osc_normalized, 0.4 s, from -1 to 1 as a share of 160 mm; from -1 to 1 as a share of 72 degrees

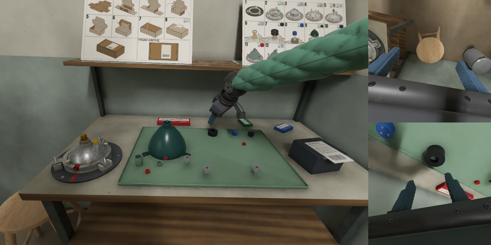R 941 -366 88, 49 17 -86, -67 70 -24, 57. L 572 438 296, 0 0 -100, 0 100 0, 110. Base. Camera 256 -224 401, 90 -1 -44, 1 -100 3

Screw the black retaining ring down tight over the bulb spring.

[0.014, 0.005, -0.176, 0.001, 0.128, 0.003, -0.05, -0.001, 0.002, 0.000, 0.000, 0.000, 0.000, -1.00, 0.000, -0.001, -0.001]
